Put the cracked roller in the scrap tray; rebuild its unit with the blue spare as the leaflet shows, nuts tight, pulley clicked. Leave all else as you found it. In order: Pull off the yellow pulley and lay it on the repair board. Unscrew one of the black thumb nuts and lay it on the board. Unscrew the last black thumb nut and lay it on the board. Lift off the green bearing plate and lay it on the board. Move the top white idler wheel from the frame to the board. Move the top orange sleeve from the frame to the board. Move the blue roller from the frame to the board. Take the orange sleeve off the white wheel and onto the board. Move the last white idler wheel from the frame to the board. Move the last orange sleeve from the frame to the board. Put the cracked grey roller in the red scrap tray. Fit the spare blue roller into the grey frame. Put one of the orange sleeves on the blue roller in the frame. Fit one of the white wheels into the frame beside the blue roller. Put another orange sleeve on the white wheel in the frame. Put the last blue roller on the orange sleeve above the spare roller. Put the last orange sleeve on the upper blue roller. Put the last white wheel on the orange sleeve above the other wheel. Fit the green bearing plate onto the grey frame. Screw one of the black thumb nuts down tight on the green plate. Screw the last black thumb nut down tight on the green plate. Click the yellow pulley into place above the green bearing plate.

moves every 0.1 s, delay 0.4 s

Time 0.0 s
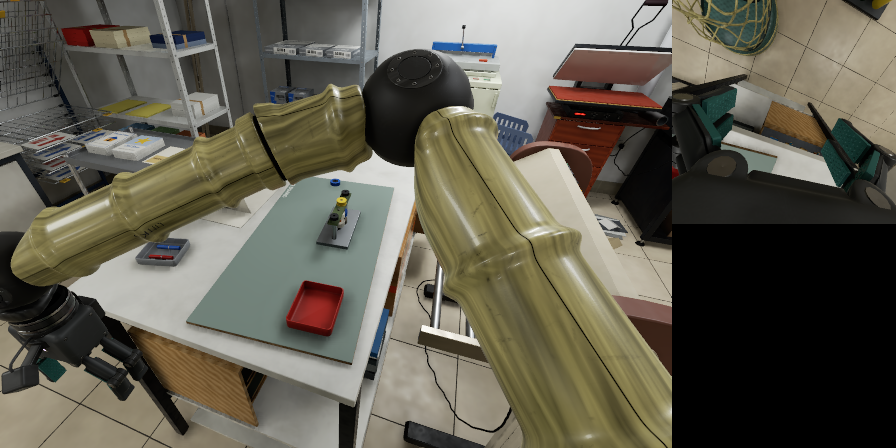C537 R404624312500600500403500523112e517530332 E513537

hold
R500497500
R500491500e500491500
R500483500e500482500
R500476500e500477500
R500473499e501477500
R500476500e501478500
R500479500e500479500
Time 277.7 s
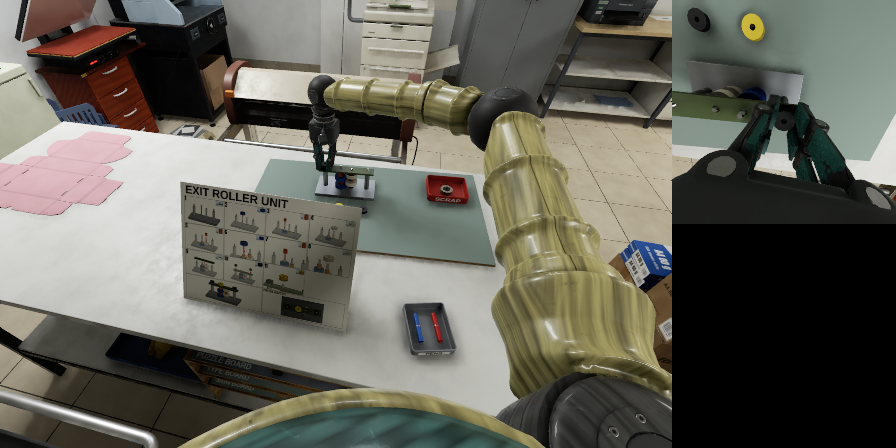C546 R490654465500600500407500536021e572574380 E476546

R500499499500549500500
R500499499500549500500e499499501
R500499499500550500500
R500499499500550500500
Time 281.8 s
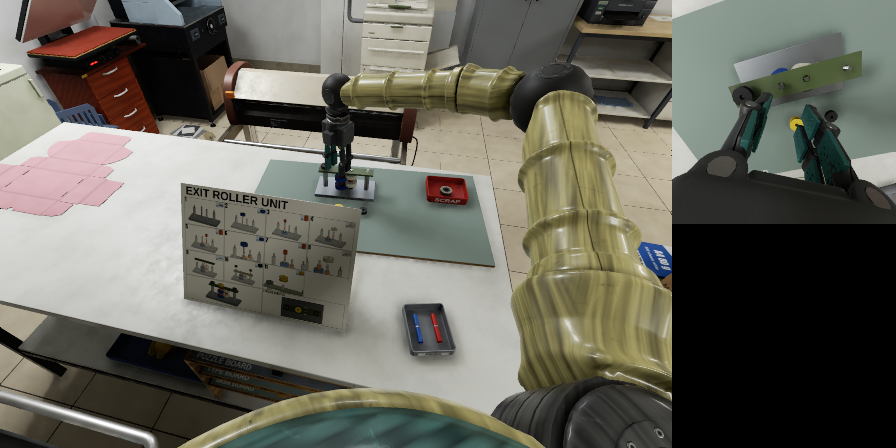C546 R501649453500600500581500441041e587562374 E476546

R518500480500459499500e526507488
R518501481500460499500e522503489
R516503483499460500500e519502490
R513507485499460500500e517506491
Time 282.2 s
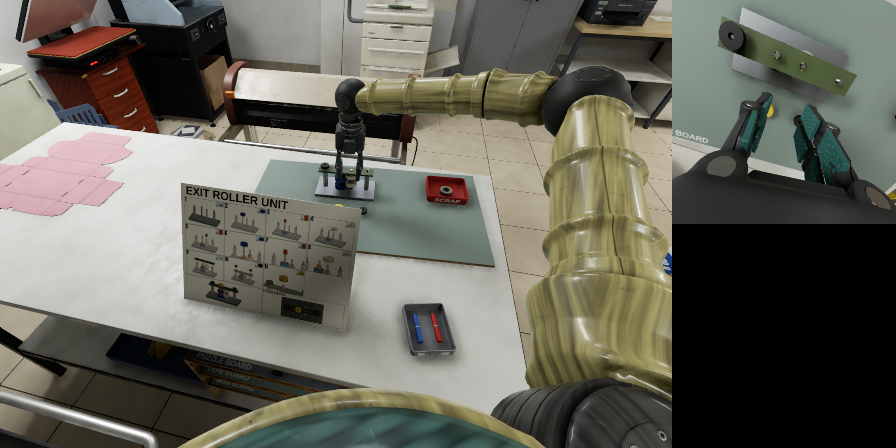C546 R510649445500600500600500499041e599562370 E476546

R510512489499460500500
R506517493500460500500
R503522496500462500500
R500525498500467500500
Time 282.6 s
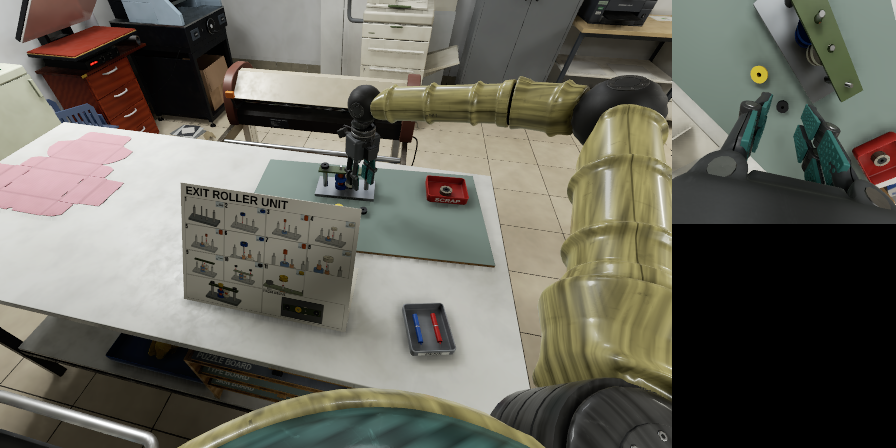C546 R517650437500600501582500557041e610564365 E476546

R499524499500478500500
R500520500500490500500
R500514500
R500507499
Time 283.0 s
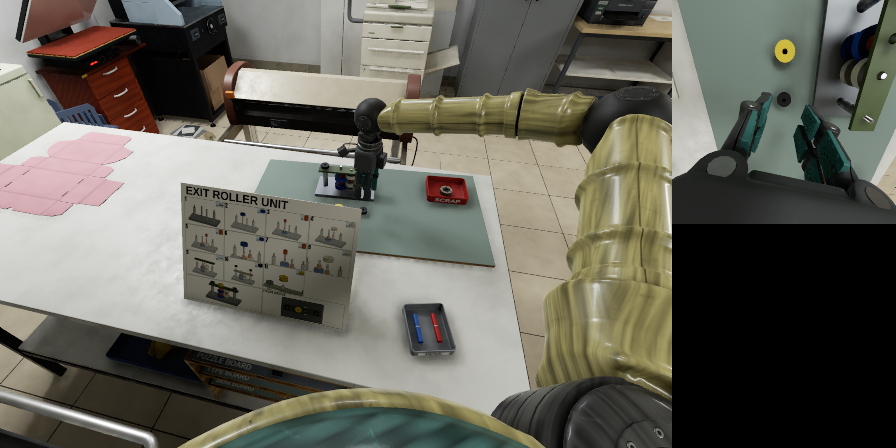C546 R521657433500600500535500594041e613567363 E476546

R499502499
hold
hold
R499500500
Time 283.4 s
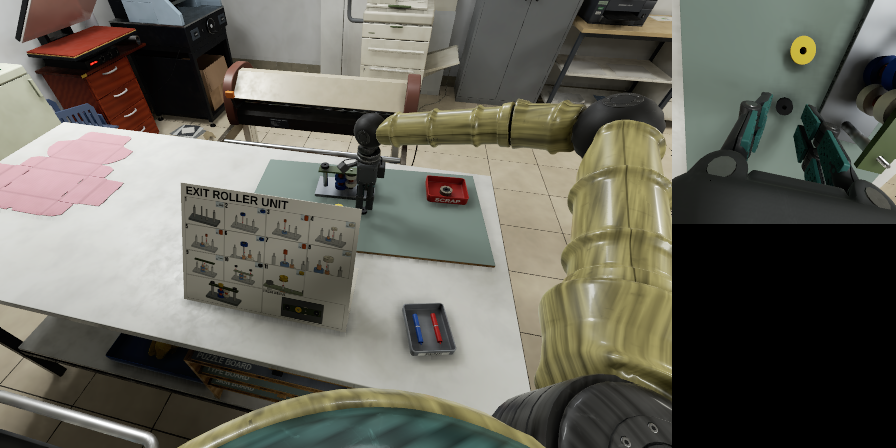C546 R521666433500600500515500599041e612570364 E476546

R498506500
R497513500
R498516500
R499515499
R500512499
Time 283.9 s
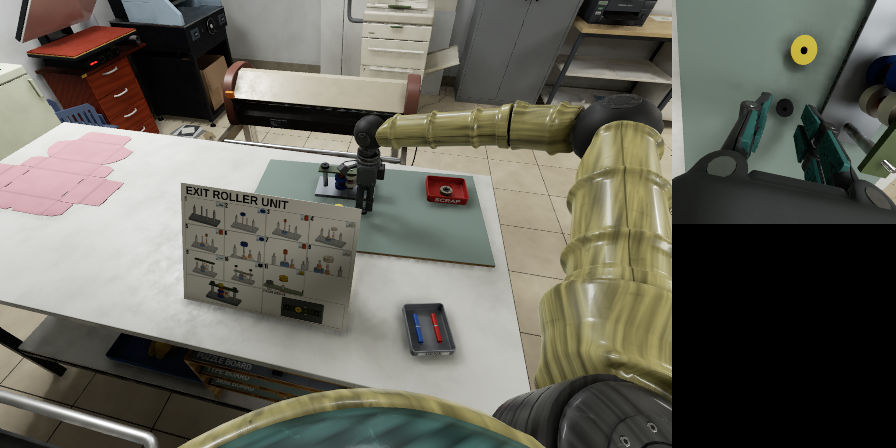C546 R521667433500600500515500599041e611570364 E476546

R500508499e499508501
Re500504500
R500501500
hold
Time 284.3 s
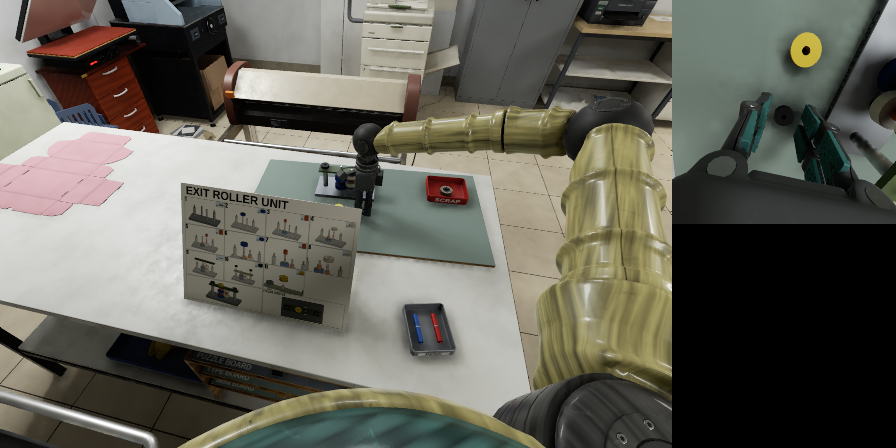C546 R520673433500600500515500599041e610572365 E476546

hold
R499499499500500499460
hold
R499500500500500500500
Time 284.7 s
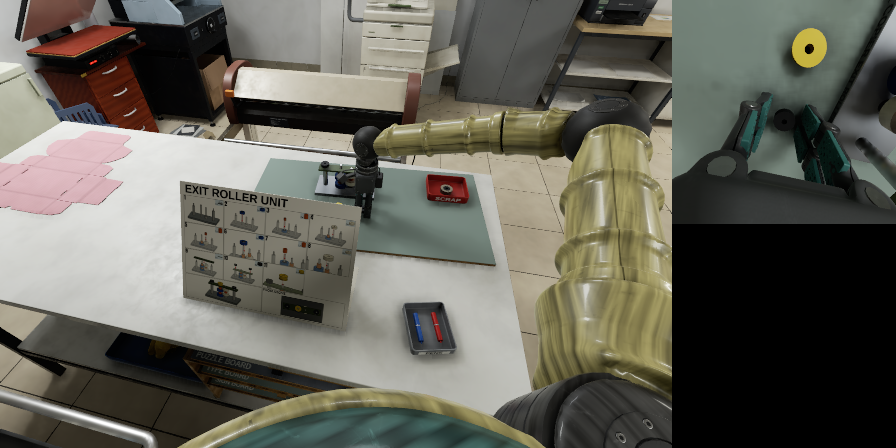C546 R520674433500600500515500599041e609573365 E476546

R500500499
R500499499
R500493500
R500487500
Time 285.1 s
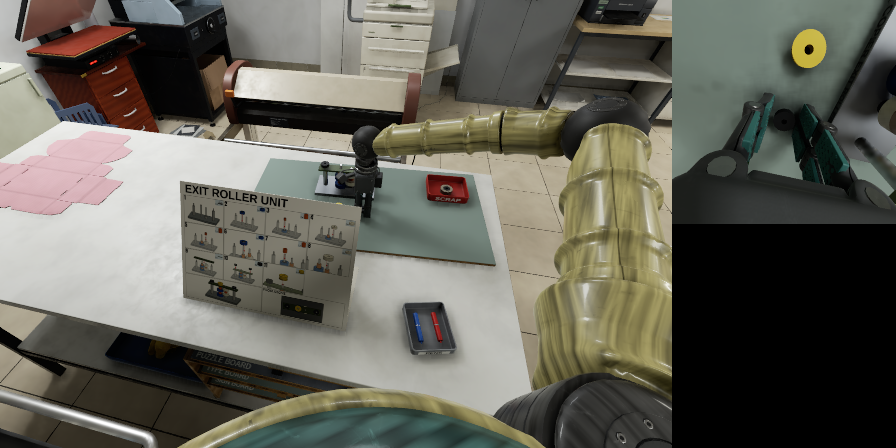C546 R520674433500600500515500599027e609572366 E476546

R499481499
R499478499500499500500
R499475500500491500500
R499474500500482500500
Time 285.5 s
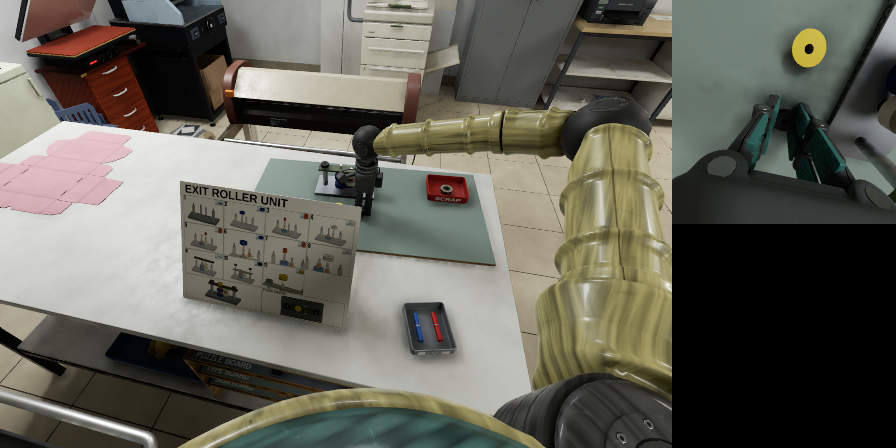C546 R520673433500600500516500599022e609572365 E476546

R500474502500477500500
R500474504500475499500
R500476507500475499500
R501478509499475500500
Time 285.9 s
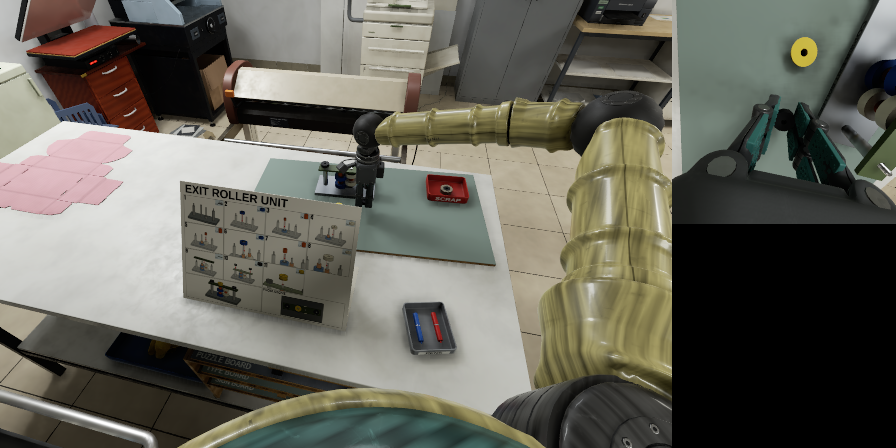C546 R520664433500600500510500600022e611569364 E476546

R501481511499475500500e498499501
R502484514500475500500
R502489518501475500500
R503492522501475499500
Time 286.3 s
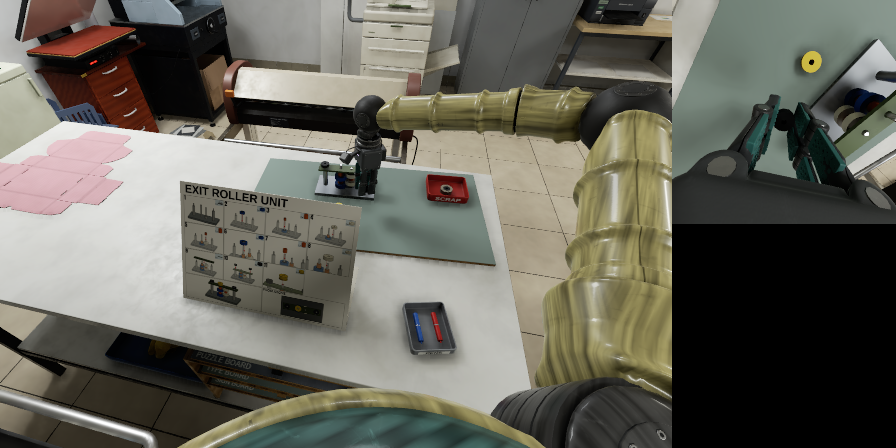C546 R520653435500600501473499596022e612565363 E476546

R503495525500475499500
R503498528500476500500
R504500528500476500500
R504501526501478500500
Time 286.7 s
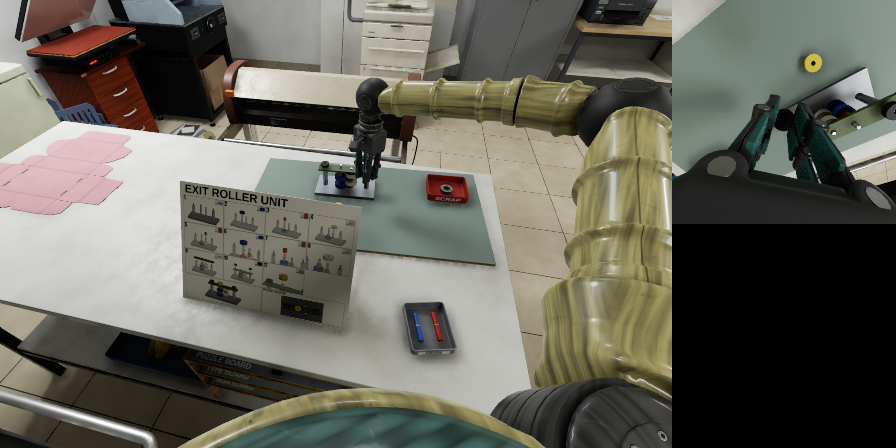C546 R522646442500600500439500579022e610564364 E476546

R502504518501485500500
R501508509501491500500
R500508503
R500504501
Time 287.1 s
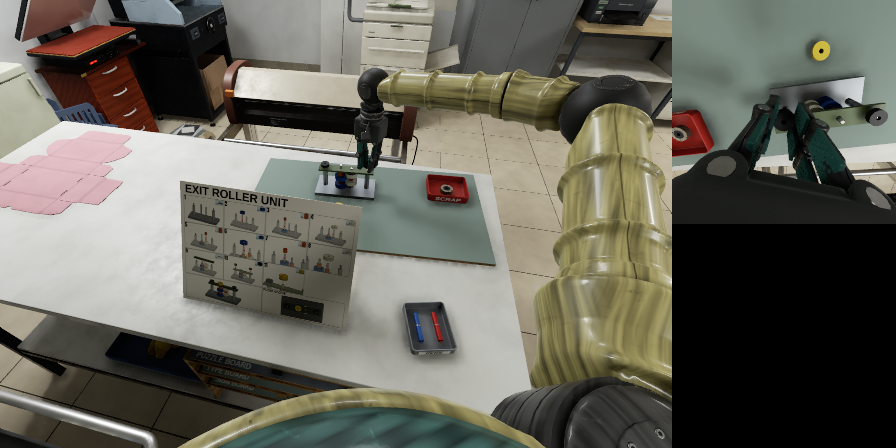C546 R524645453500600499414501551022e604564368 E476546

R500501500
hold
R499500499
R499500499
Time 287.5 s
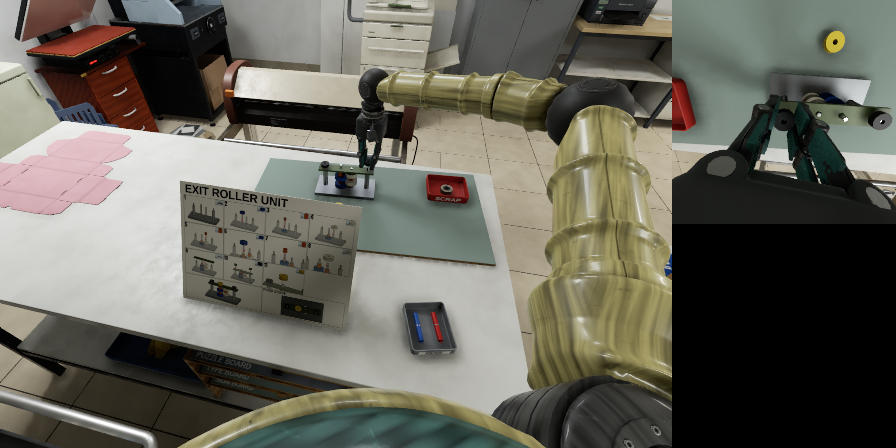C546 R525648459500600500407500537022e601566369 E476546

hold
hold
R500502499
R500504500
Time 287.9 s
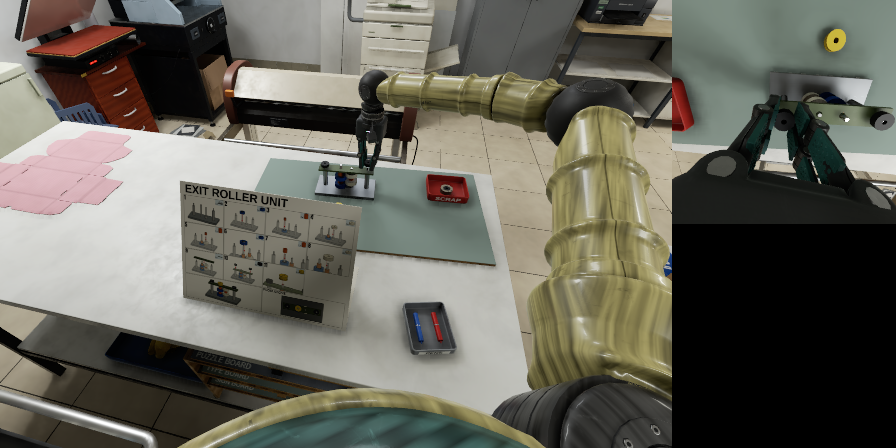C546 R525649459500600500407500537022e601566369 E476546

R500505500
R499504500
R499504499
R499504499
hold
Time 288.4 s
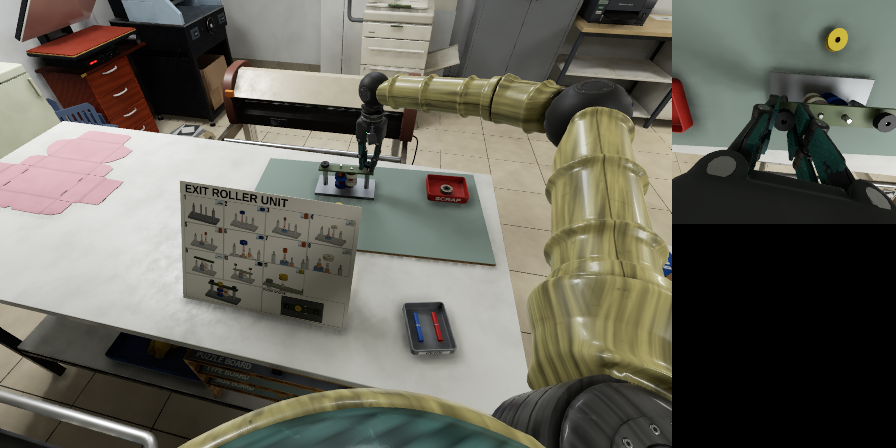C546 R525650459500600500407500537022e601567370 E476546

hold
hold
R499502498
R499503498500503500500
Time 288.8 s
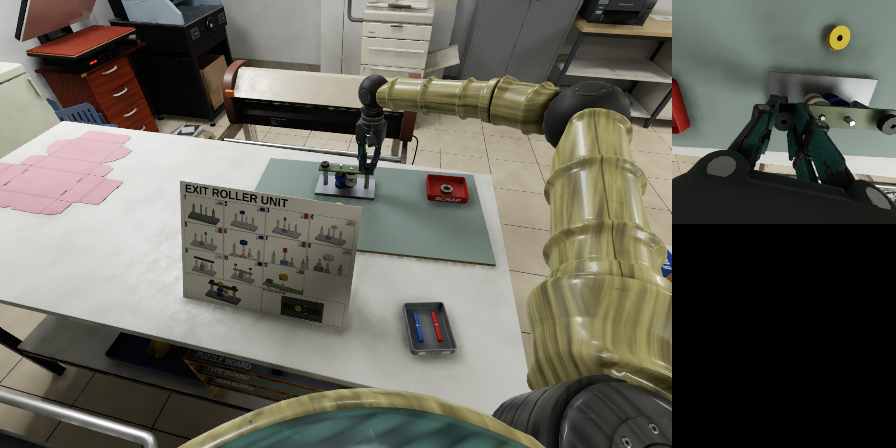C546 R525652459500600500407500537021e601567370 E476546

R500502499500521500500
R500502499499541500500
R500502499499551500500e500502500
R500502499500552500500
R500502498500552500500
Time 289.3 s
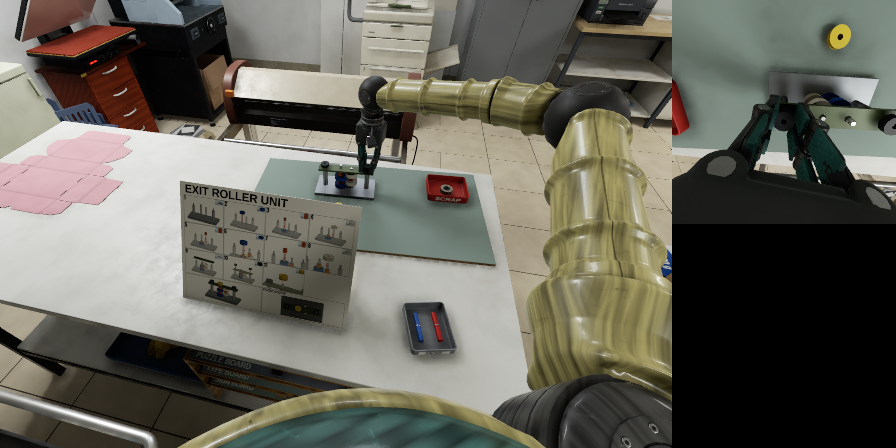C546 R525653459500600501408500539021e601568370 E476546

R500502498499553500500
R500502498500553500500
R500502498500552500500
R500502498499552500500
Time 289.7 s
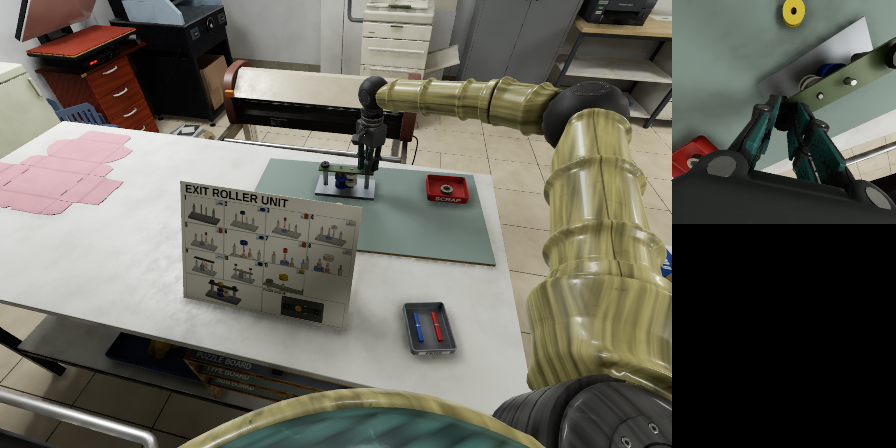C546 R525653460500600501453499589021e600567370 E476546

R500502498500553500500
R500503498500553500500e500500500
R500503498499552500500
R500503498500552500500
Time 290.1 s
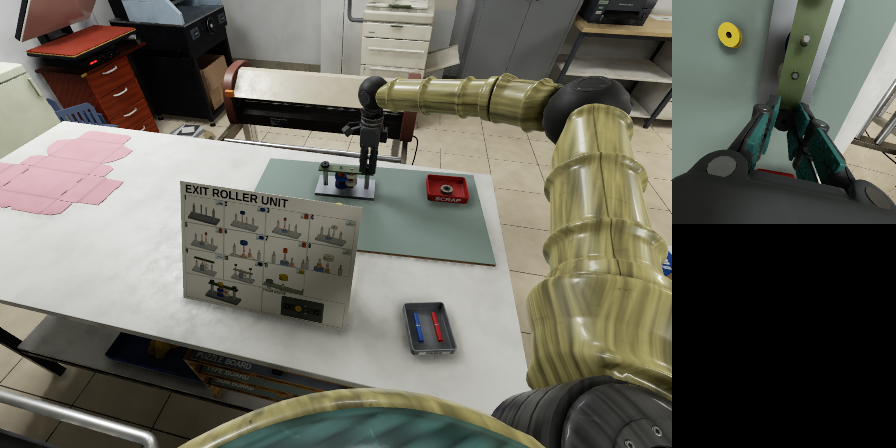C546 R525653460500600501530499595021e600565370 E476546

R500503498500552500500
R500503498499553500500
R500503498500553500500
R500503498500552500500
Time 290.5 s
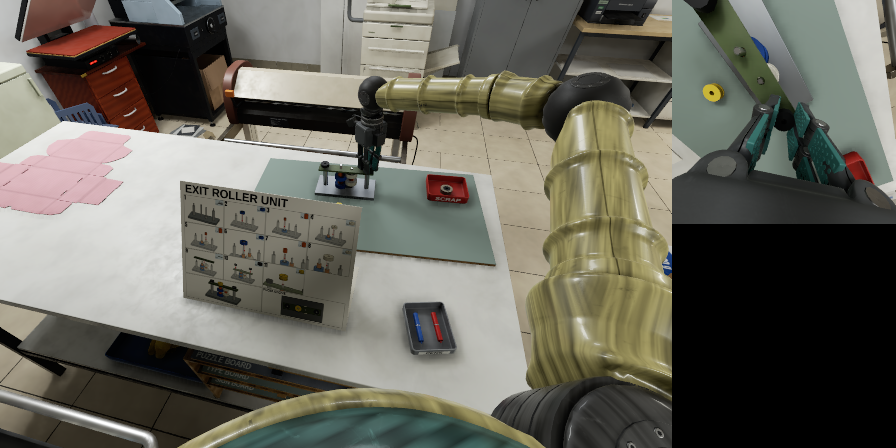C546 R525653460500600500589500546021e599564370 E476546

R500503498500552500500e500500500
R499503498500553500500
R499503498500553500500
R499503498500552500500
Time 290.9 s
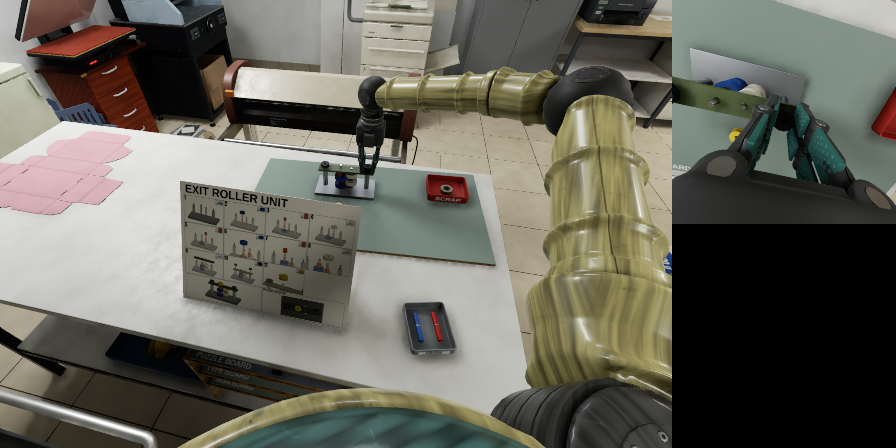C546 R525653460500600501595500469021e598562370 E476546

R499503498500552500500
R499503498500552500500
R499503498500549500500
R499503498500531500500
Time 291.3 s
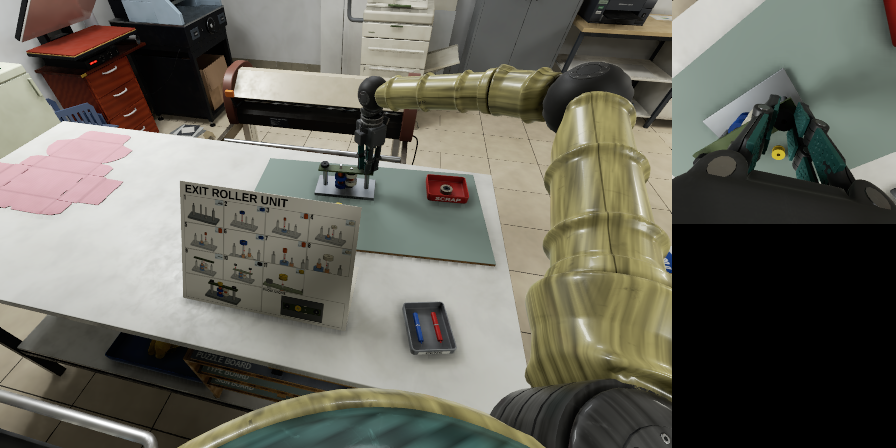C546 R525653460501600500545500411021e597560370 E476546

hold
R499503498500502500500
hold
R499503498500500500513
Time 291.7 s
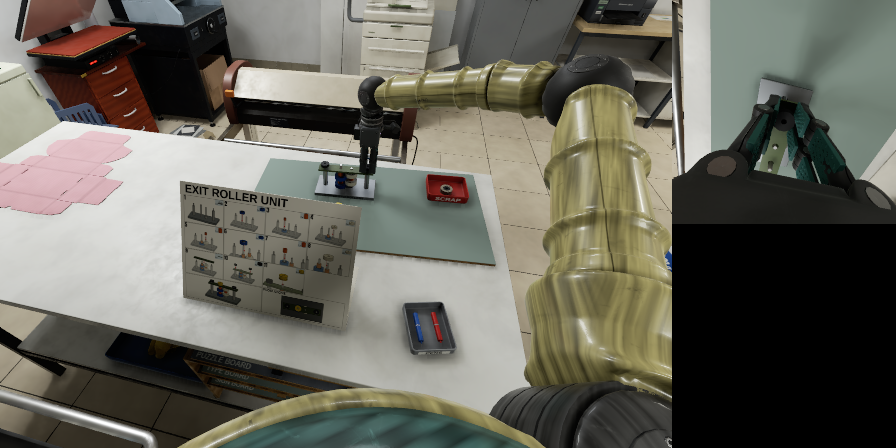C546 R525653460500600500471500404021e596557371 E476546

hold
hold
hold
R500499499500497500500
